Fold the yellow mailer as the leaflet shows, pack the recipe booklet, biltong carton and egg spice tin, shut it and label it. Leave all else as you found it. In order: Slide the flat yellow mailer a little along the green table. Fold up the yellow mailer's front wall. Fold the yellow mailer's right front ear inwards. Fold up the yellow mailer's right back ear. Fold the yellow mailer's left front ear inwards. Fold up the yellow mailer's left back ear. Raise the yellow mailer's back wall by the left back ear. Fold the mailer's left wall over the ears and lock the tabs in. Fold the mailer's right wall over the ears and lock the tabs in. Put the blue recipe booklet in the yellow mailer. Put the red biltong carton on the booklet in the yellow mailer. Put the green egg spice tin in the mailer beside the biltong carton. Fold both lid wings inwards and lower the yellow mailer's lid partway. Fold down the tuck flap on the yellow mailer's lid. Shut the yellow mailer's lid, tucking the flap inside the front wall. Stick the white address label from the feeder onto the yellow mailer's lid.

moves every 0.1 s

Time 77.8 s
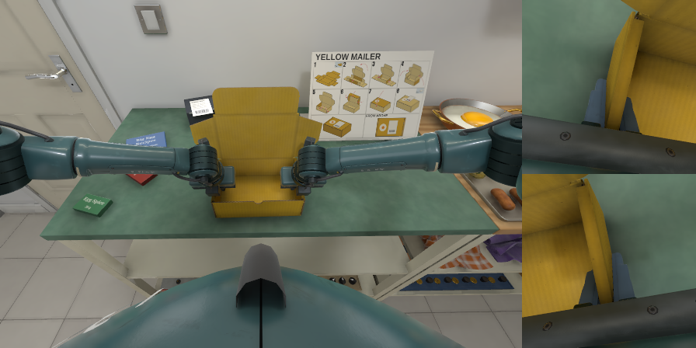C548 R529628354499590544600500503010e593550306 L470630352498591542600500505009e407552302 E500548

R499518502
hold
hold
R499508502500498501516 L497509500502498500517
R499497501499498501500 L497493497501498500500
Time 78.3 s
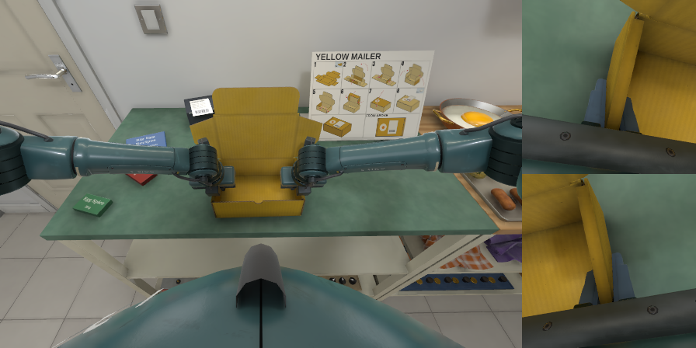C548 R529628353499590543600500503011e593549305 L470630351498591541600500505010e407551301 E500548

R500481499494499500500 L498476494495500500500
R501464495487500499500 L499459491489501500500
R501452490483501499500 L500450488484502499500
R503451487482501499524 L498452487483500499540
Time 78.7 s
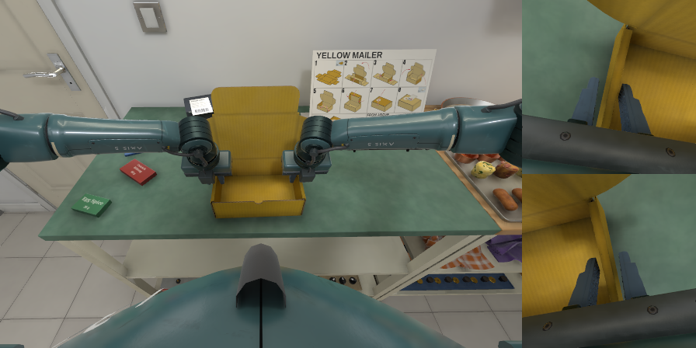C549 R529614350499596528600500504026e594541304 L469615347499596527600500504026e405543300 E500548

R511462486485500499500 L485467490487496499540
R520475485489500499500 L469485493493492499540
R529481481490500499500 L453496495497489499536
R534479479490500500500 L443497495497486499500
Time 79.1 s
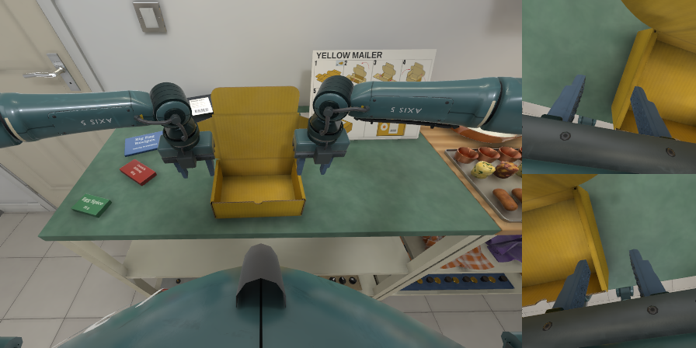C549 R534602344500599512600500504050e600534301 L461606343499599515599499512057e396538294 E500548

R530482482491500500500 L439497494497485499500
R521488487494500499500 L439496494497485499500
R510495494496500499500 L439496495497485499500
R503499498 L439496495496485499500e476497467
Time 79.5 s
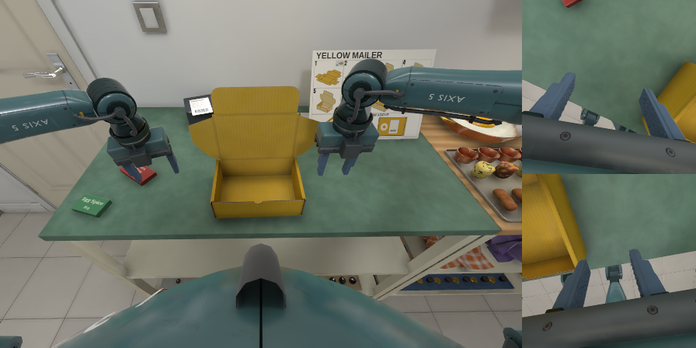C549 R545595337500600501600500504050e607532296 L432604341498599510593498535080e383538280 E500548

L439496494496485499500e480496469
L440496494497485499500e482498470
L439497494497484499500e485500472
L439496495497485499500
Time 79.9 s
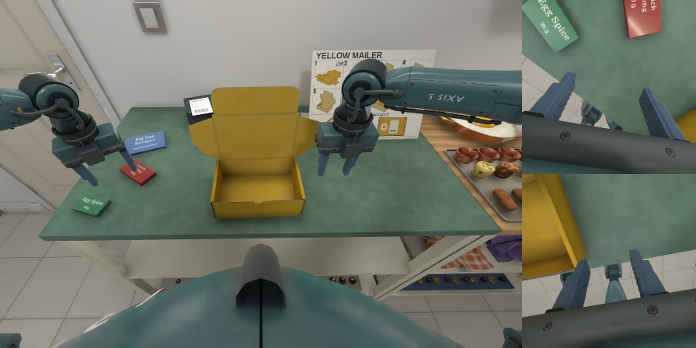C549 R545595337500600500600500504050e607532296 L407602338499600505583498555080e375537268 E500548

L439496494497485499500
L441496494497485499500
L453497495497488499500
L467498497498492499500
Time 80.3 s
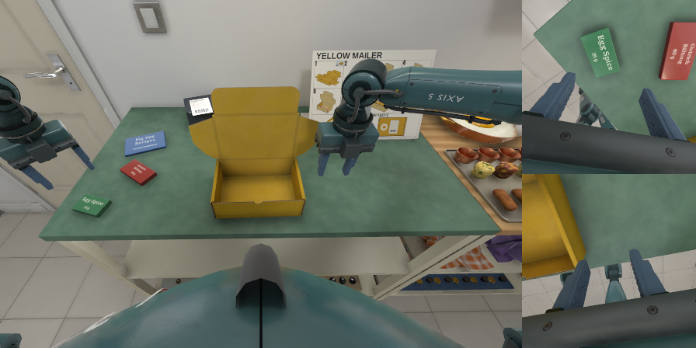C549 R545596337500600500600500504050e607532296 L385600335500600501571499570080e372538261 E500548

L484499499499496500500
L495500500
hold
hold
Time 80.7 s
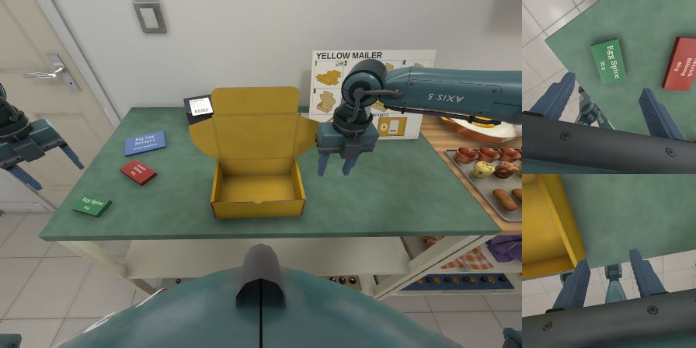C549 R545596337500600500600500504050e607532296 L379600335500600500568500574080e372538260 E500548

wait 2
R501500499 L500500500
R501499498 L500500499
R501498498
hold
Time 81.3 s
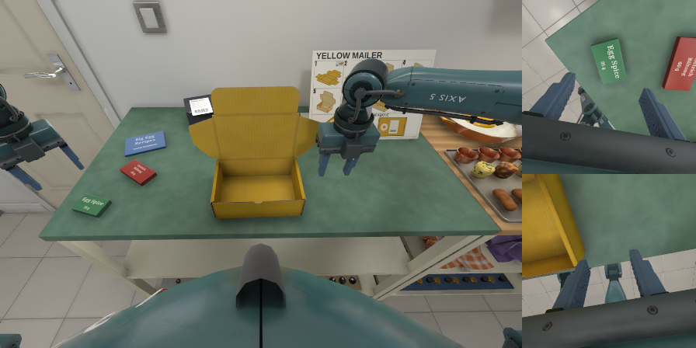C549 R546595336500600500600500504050e607532295 L379600334500600500568500574080e372538260 E500548

hold
hold
B500501497
B499504487
B497510473
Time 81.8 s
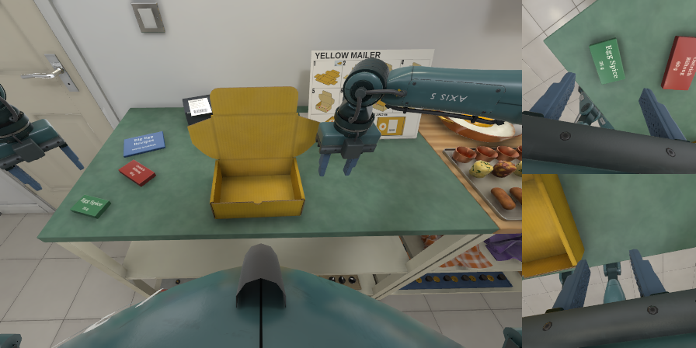C549 R546595336500600500600500504050e608532294 L379600334500600500568500574080e372538261 E500548

B496515459
B495520446
B494523436
B493525429
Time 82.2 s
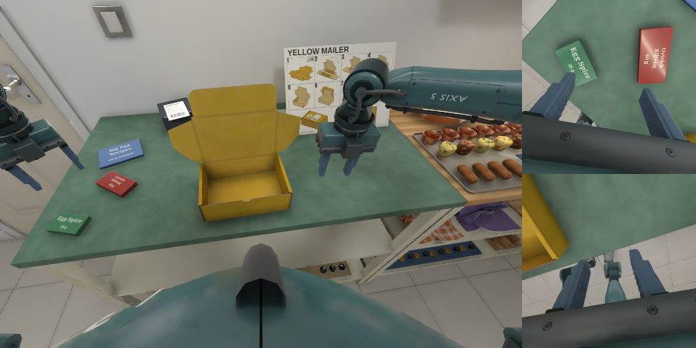C549 R546595336500600500600500504050e607532295 L379600334500600500568500574080e372538260 E500548

B493527425
B494528423
B494527424
B494525429
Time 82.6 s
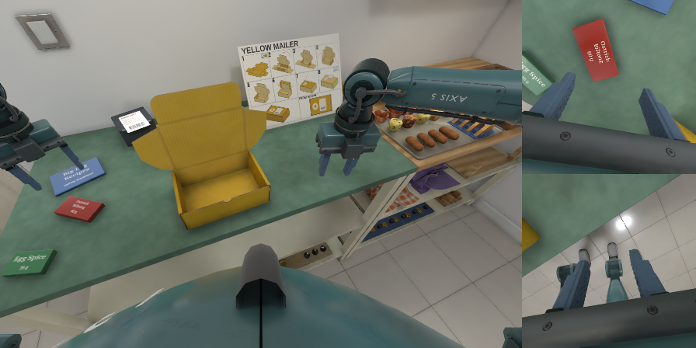C549 R546595336500600500600500504050e608532295 L379600334500600500568500574080e372538260 E500548

L500500500 B494523436
R500500499 B495519445
B496515457
B497510471
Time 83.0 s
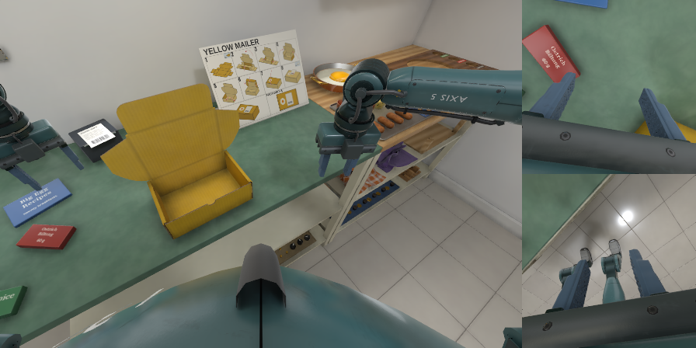C549 R546595336500600500600500504050e608532294 L379600334500600500568500574080e372538262 E500548

B499505486
hold
hold
hold
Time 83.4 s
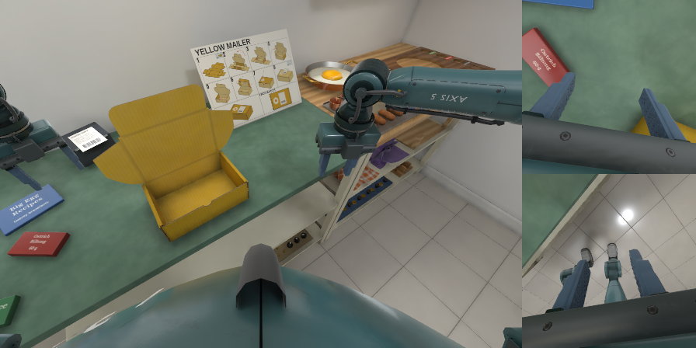C549 R546595336500600500600500504050e607532295 L379600334500600500568500574080e372538260 E500548

hold
hold
L491501499500490500530
L481503498500479500500
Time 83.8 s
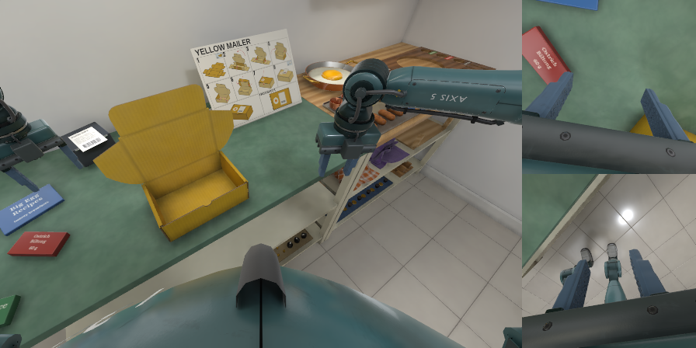C549 R546595336500600500600500504050e607532295 L376600334500600500561500580089e372538260 E500548

L473505497500469500500
L470506497500465500500
L468508497500462500500
L468509497500462500500
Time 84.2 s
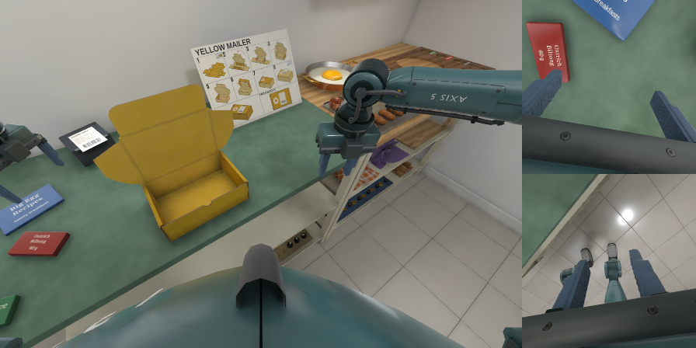C549 R546595336500600500600500504050e607532295 L364603333501600500514500599110e371539259 E500548

L468511497500462500500
L469512497500462501500
L470514497500462501500
L471515498500462500500
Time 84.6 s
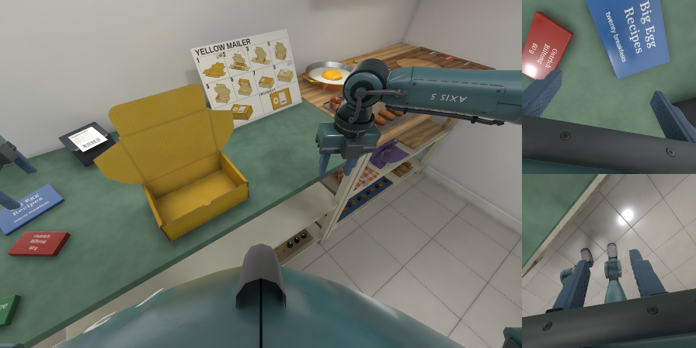C549 R546595336500600500600500504050e607532295 L352608331500600500466500594110e372541260 E500548

L471517498500462500500
L472518498500463500500
L479516498500471500500
L485511499500480501500
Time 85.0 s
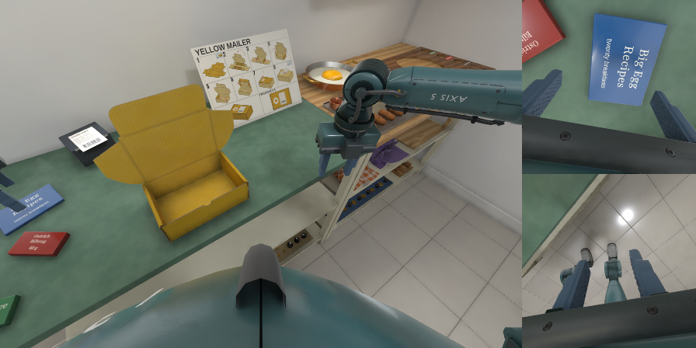C549 R546595336500600500600500504050e607532295 L341615330501600500422500563110e374544264 E500548

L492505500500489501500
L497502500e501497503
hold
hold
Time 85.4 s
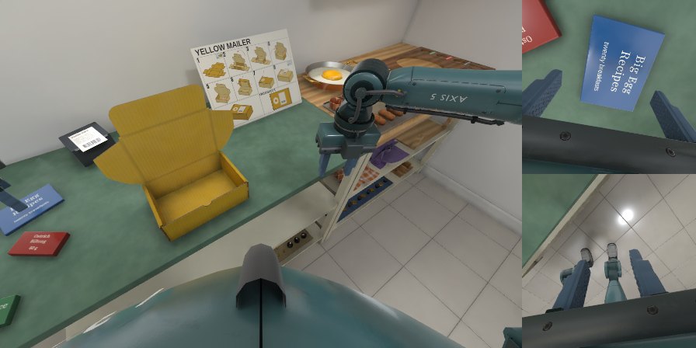C549 R546595336500600500600500504050e607532295 L339616330500600500418500557110e375544266 E500548

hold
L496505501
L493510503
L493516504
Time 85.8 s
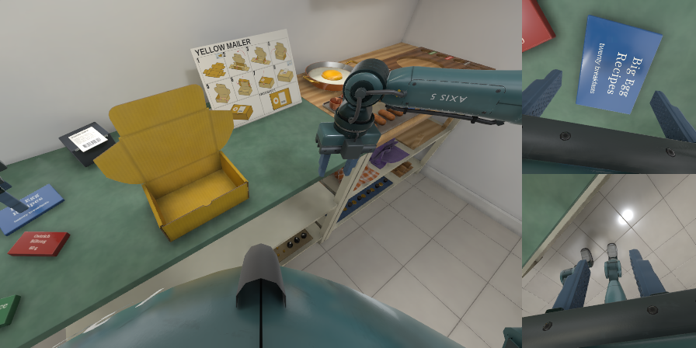C549 R546595336500600500600500504050e607532295 L337619331500600500418500558110e376545268 E500548

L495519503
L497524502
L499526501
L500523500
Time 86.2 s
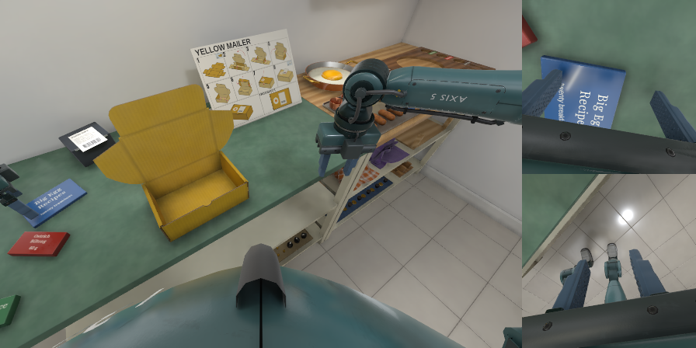C549 R546595336500600500600500504050e607532295 L336629331500600500418500558110e380551274 E500548

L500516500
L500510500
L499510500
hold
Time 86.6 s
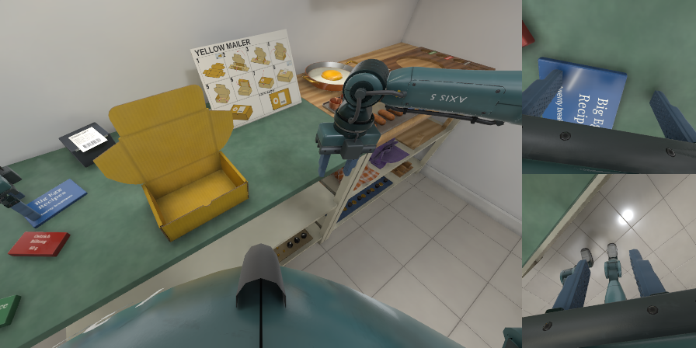C549 R545595336500600500600500504050e607532295 L336630331501600500418501557109e382553277 E500548

hold
L499494500
L501479501501499502500
L513467507501498502500
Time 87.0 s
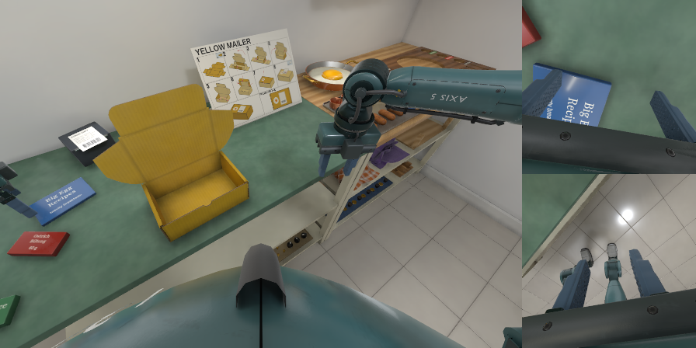C549 R546595336500600500600500504050e608532295 L337624332500600500418500557110e380550273 E500548

L528467512501498501500
L535477514500498500500
L532489513500498500500
L520496508
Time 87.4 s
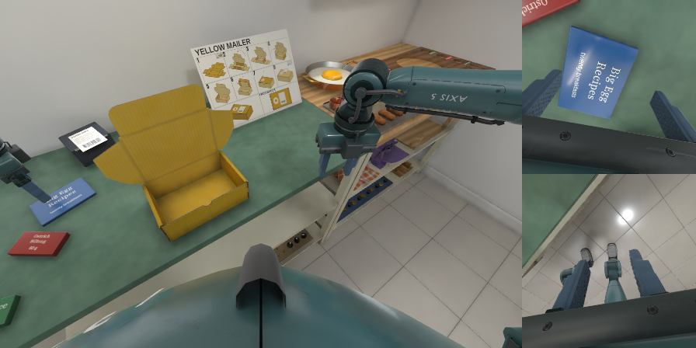C549 R546595336500600500600500504050e607532295 L351616337500600500416500555110e376544269 E500548

L507499503
hold
hold
L508505501500502500500
L515511502500505500500
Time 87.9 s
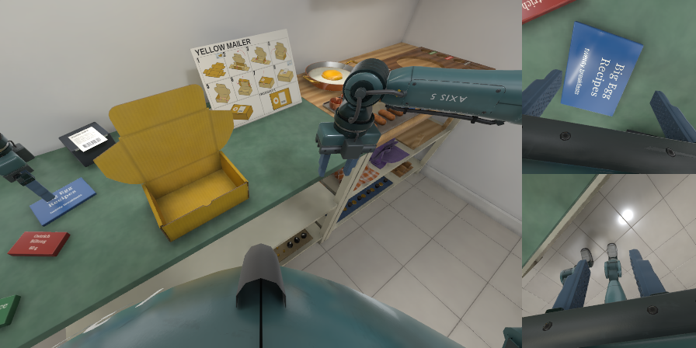C549 R546595336500600500600500504050e607532295 L351616338500600500416500555110e376543269 E500548

L514516501500506500500
L509519501500505500500
L505524501500503499500
L502527500
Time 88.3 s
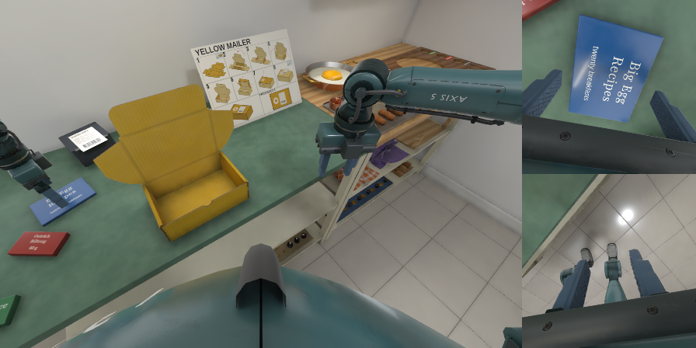C549 R546595336500600500600500504050e607532295 L356623338500600500421500561110e377546270 E500548

L500523500
L500516500
L500508501
hold
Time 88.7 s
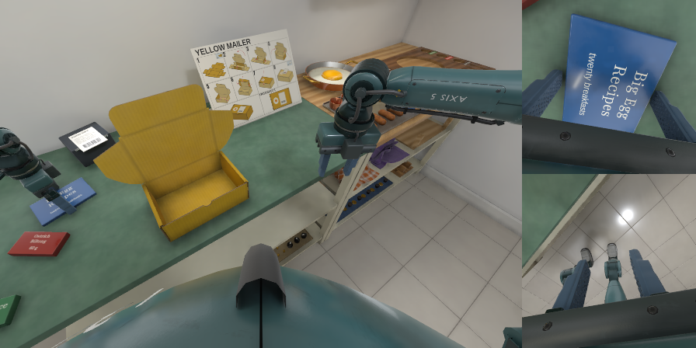C549 R546595336500600500600500504050e607532295 L356632338500600500421500561110e378549272 E500548

hold
hold
L500502500500501500496
hold
L500501500499500500496
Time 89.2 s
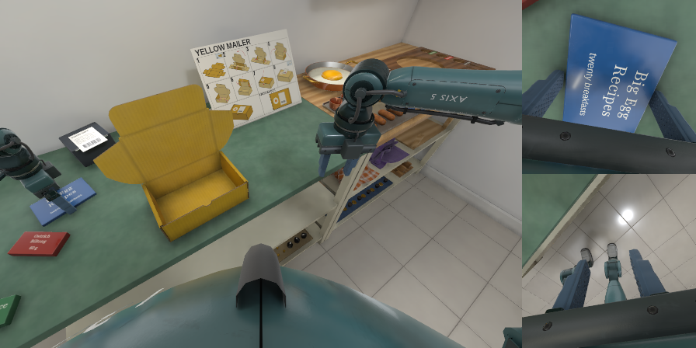C549 R546595336500600500600500504050e607532295 L356632338500600501421499561105e378549272 E500548

L500501500499500500496
hold
L501501499500500499496
hold
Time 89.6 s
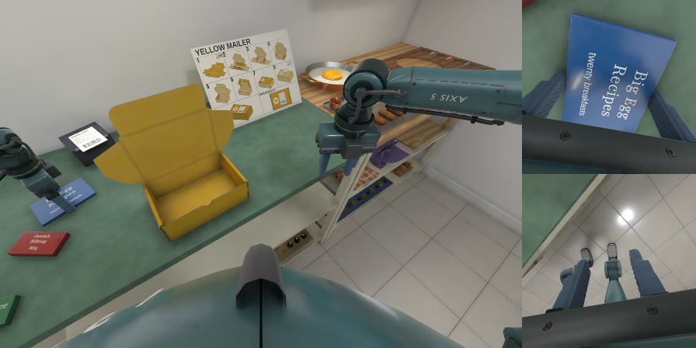C549 R546595336500600500600500504050e607532295 L356632339499600500421499561100e378549272 E500548

L501501499500500499496
hold
hold
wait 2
L500486500499501500500
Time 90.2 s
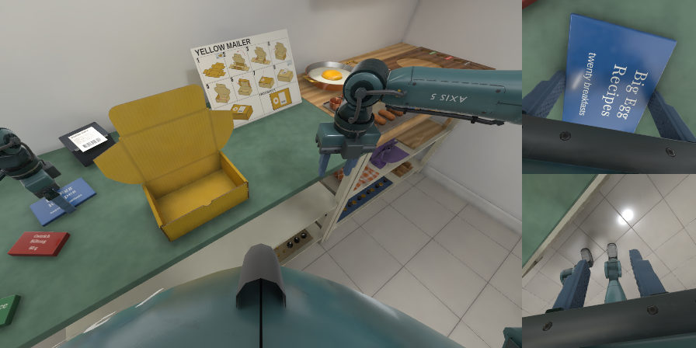C549 R546595336500600500600500504050e607532295 L356632338500600501421499561100e378549271 E500548

L502470498499503500500
L509461490500503500500
L519463478500503500500
L531468466500504500500
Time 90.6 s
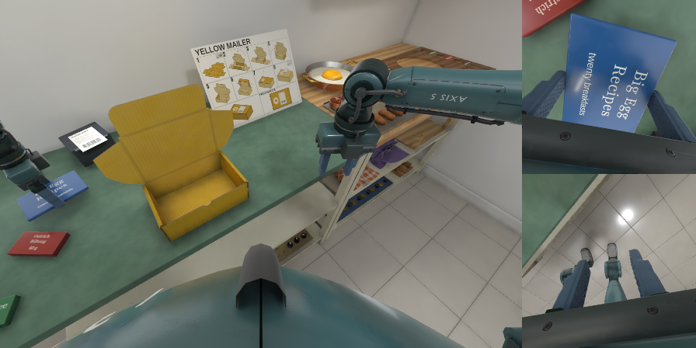C549 R546595336500600500600500504050e607532295 L360618334499600500423499564100e373543263 E500548

L540472458500504499500
L549476451500504499500
L556479447499504500500
L558484450499504500500
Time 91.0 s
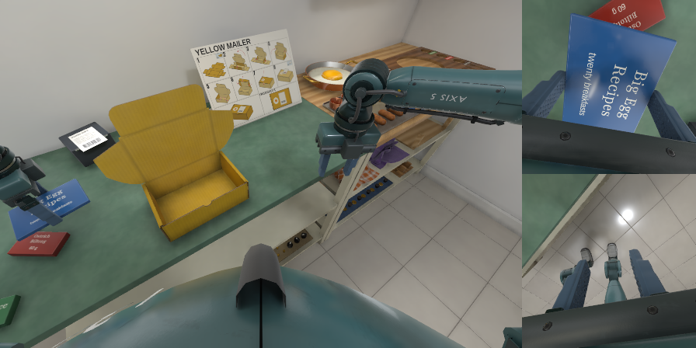C549 R546595336500600500600500504050e607532295 L380608315499600501427499569100e368540242 E500548

L556489457499504499500
L556494472499504499500
L558498487499504499500
L559500506499504500500
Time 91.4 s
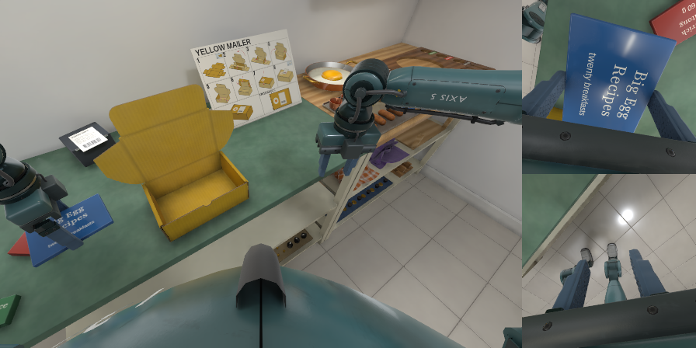C549 R546595336500600500600500504050e607532295 L404605303500600501431499573100e368539238 E500548

Re499500500 L559500521499504500500e509499557
L557500530500504499500e516497566
L554500535500504499500e522496565
L553501537500504500500
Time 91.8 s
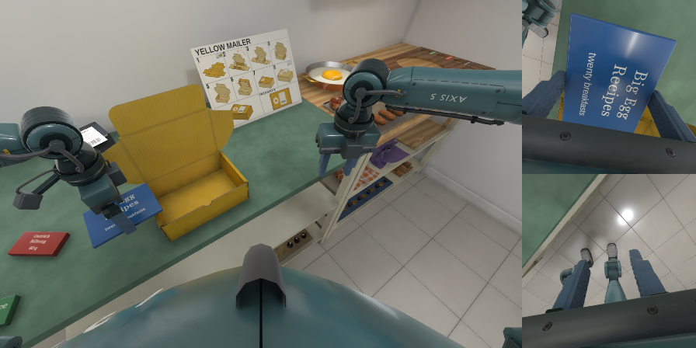C549 R546595336500600500600500504050e607532295 L425605312500600500435500576100e373539264 E500548

L552501539501504500500
L552502539501504500500
L550502539500504499500
L541502533500503499500
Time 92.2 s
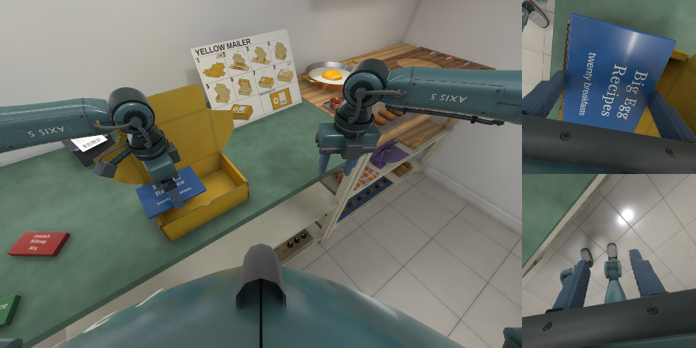C549 R546595336500600500600500504050e607532295 L449606331500600499440500580100e389540287 E500548

L529501525501502500500
L515501514501501500500
hold
hold
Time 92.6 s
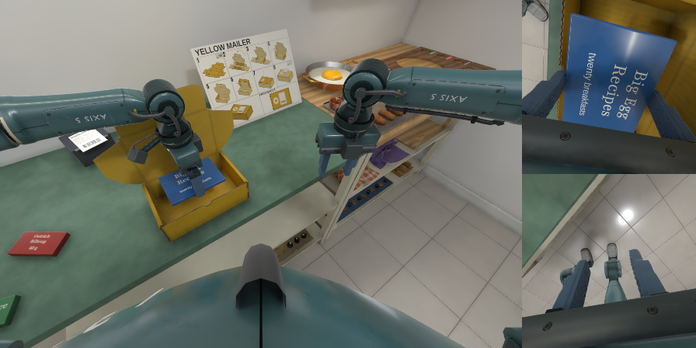C549 R546595336500600500600500504050e607532295 L457606338500600500442500581100e397540294 E500548

hold
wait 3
L499500500
hold
hold
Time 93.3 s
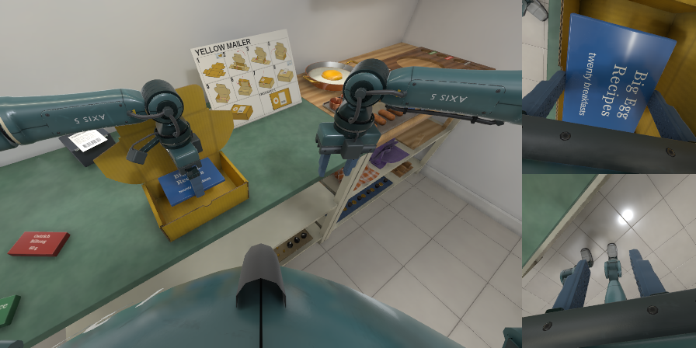C549 R546595336500600500600500504050e607532295 L457606338500600500442500581100e397541294 E500548

L500506505
L499515508
L500532506e506511504
L500544503
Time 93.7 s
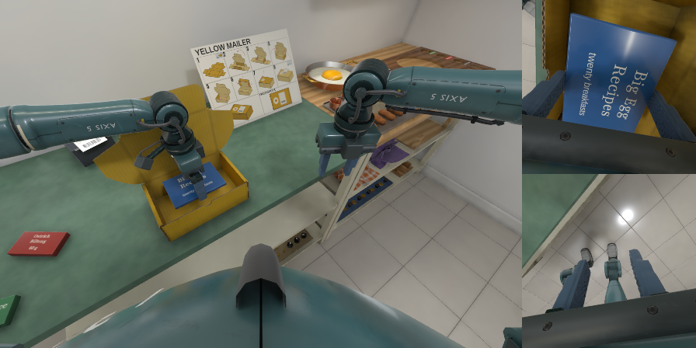C549 R546595336500600500600500504050e607532295 L457615340500600500442500581100e398543295 E500548

L500545500
L500537500
L500526500
L500516500
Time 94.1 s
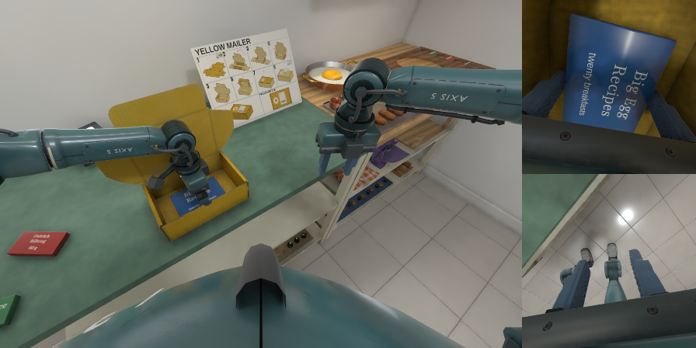C549 R546595336500600500600500504050e607532295 L457629340500600500442500581100e401550296 E500548

hold
L500502500500500500510
L500500500500500500508
hold
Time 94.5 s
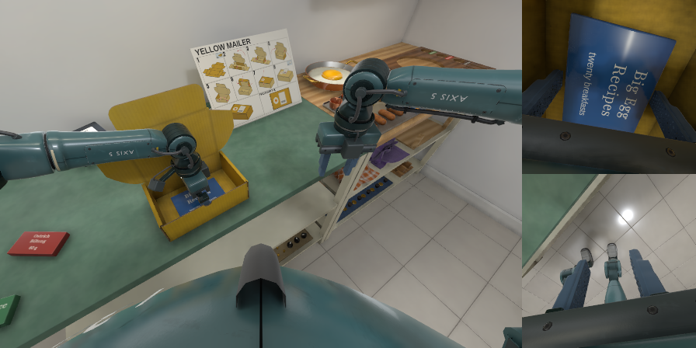C549 R546595336500600500600500504050e607532295 L457631340500600500442500581108e401551296 E500548

hold
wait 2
L500483500
L500464499
L501449499
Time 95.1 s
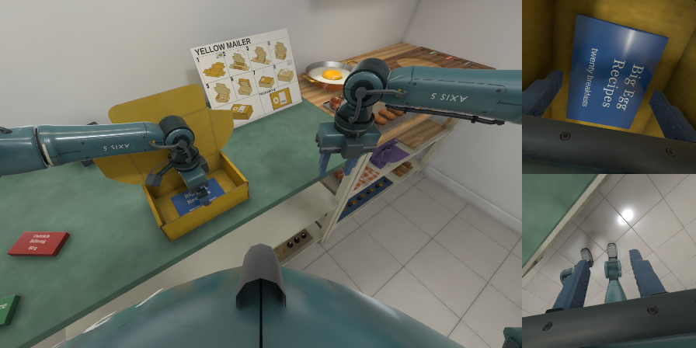C549 R546595336500600500600500504050e607532295 L457624340500600500442500581108e399548296 E500548

L501447496
L498456491
L492471485500501500496e486483490
L482485480499503500500
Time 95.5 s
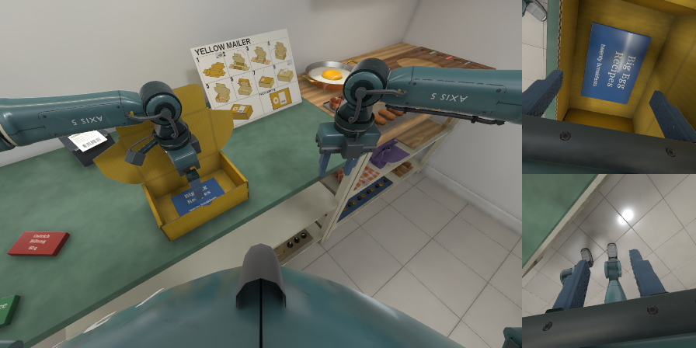C549 R546595336500600500600500504050e607532295 L455605336500600501442499582108e395540293 E500548

L471494476499506500500
L460499470500508500496
L453499466500510500500
L450499464500511500496
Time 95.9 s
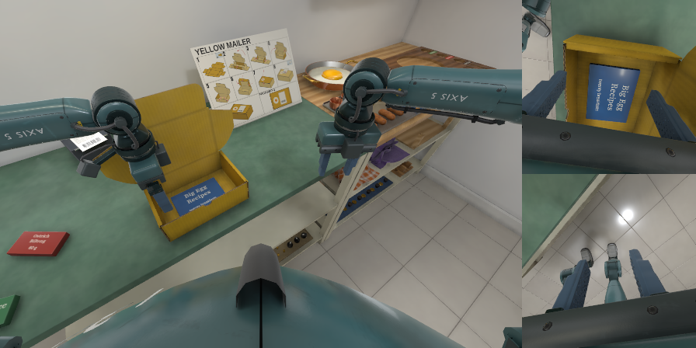C549 R546595336500600500600500504050e607532295 L443604326500600501450499586100e381538278 E500548

L451499464499511500500
L452500465499510500496
L452500467499510500500
L448500474500511500496
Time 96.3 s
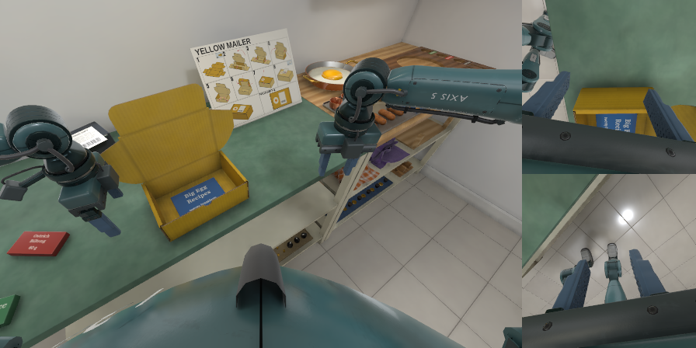C549 R546595336500600500600500504050e607532295 L420603310500600500465500594092e370539254 E500548

L444500481500511500500
L442501488500511501496
L441502494500511501500
L441507498500511500496
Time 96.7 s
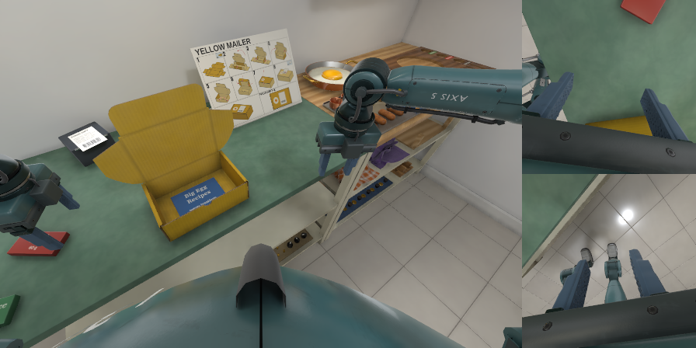C549 R546595336500600500600500504050e607532295 L399604304500600501479499598084e367539234 E500548

L441513500500511500500
L443521503500511500496
L445524505500510501500
L456522506500508501495
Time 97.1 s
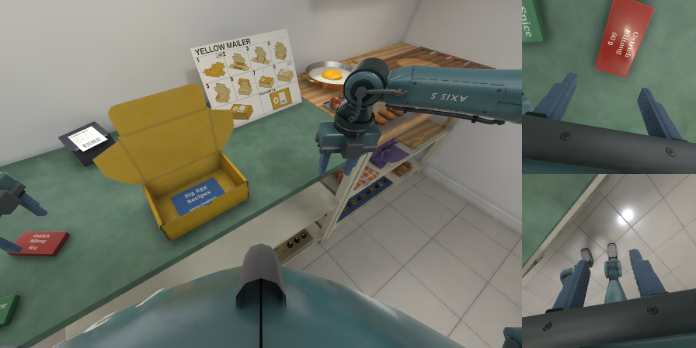C549 R546595336500600500600500504050e607532295 L374610304501600500494500600076e367539231 E500548

L470517505500506501500
L485509504
hold
L500500501500501500500
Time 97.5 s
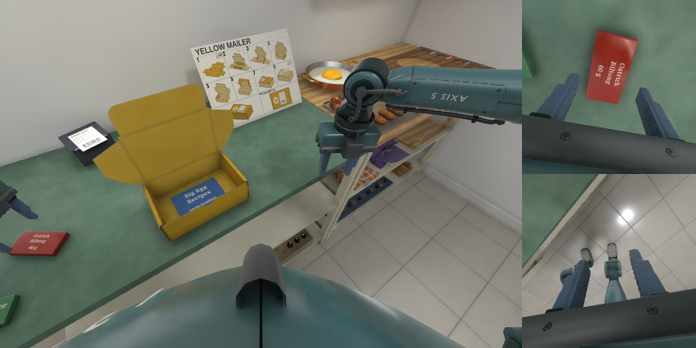C549 R546595336500600500600500504050e607532295 L363616305500600500501500600071e367539233 E500548

hold
L500500500500500500500
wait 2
L501500500
hold
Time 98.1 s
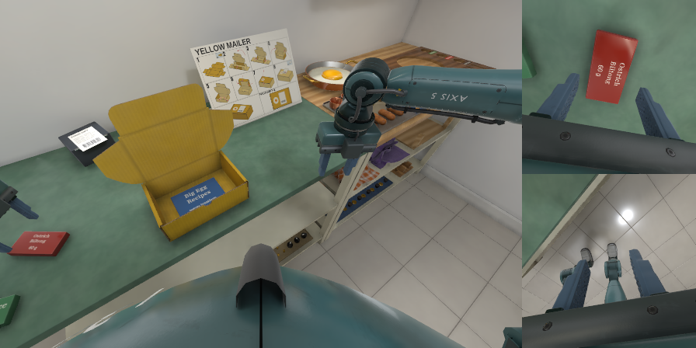C549 R546595336500600500600500504050e607532295 L363616305500600500501500600071e367539233 E500548

hold
hold
L499512499
L499523498500499500500
